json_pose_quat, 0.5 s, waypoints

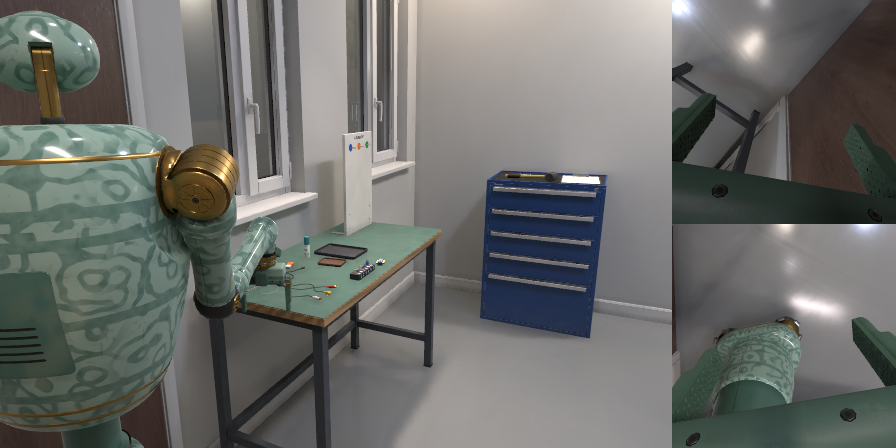R 465 -242 134, 0 0 -100, 0 -100 0, 110. L 455 134 134, 0 0 -100, 0 100 0, 110. Base. Camera -765 -508 669, 97 6 -24, 5 -100 -2
{"right": {"position": [0.465, -0.242, 0.134], "rotation": [0.000, -1.000, 0.000, 0.001], "gripper": 0.110}, "left": {"position": [0.455, 0.134, 0.134], "rotation": [0.001, 0.000, -1.000, 0.000], "gripper": 0.110}, "base": [0.000, 0.000, 0.000]}

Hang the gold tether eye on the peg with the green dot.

{"right": {"position": [0.465, -0.241, 0.134]}, "left": {"position": [0.455, 0.135, 0.134]}, "base": [0.035, -0.145, 0.000]}
